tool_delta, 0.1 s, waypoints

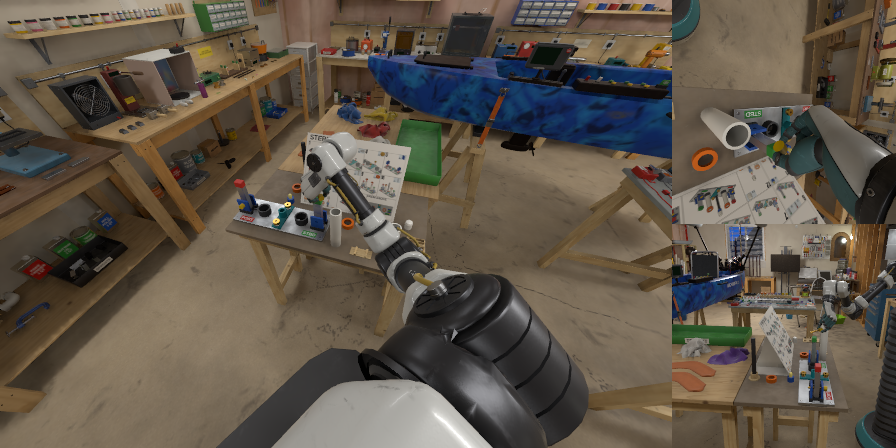R -52 488 578, 11 82 55, -86 36 -36, 6, tips 15 32 125, 15 62 125, 7 45 63, -10 42 56, -22 42 51. Base. Head -41 47. Camera 1546, 0 73 68, 100 0 0

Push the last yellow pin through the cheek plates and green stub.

R502535495506507515494t501512497i502489497m500500500r499500500l501499501 B500500500 E501500
